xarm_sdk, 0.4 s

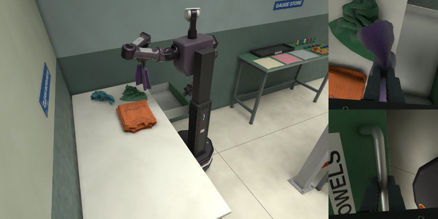R 308 -105 686, 14 81 -57, -9 -57 -82, 12. L 366 295 1136, 21 -1 -98, -4 -100 0, 8. Base. Camera -1201 1016 1921, 69 -41 -60, -53 -85 -3
right.set_servo_cartesian([308.3, -105.3, 685.8, -125.0, -0.3, -9.4])
right.set_gripper_position(91)
left.set_servo_cartesian([366.4, 295.1, 1136.1, -179.9, -12.2, -2.2])
left.set_gripper_position(63)
base.move(0.0, 0.0, 0.0)

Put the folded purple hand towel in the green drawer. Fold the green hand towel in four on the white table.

right.set_servo_cartesian([306.1, -117.1, 685.3, -125.1, 0.1, -9.5])
right.set_gripper_position(53)
left.set_servo_cartesian([366.3, 294.7, 1136.4, -179.9, -12.3, -2.6])
left.set_gripper_position(44)
base.move(-0.1, -0.1, 0.0)
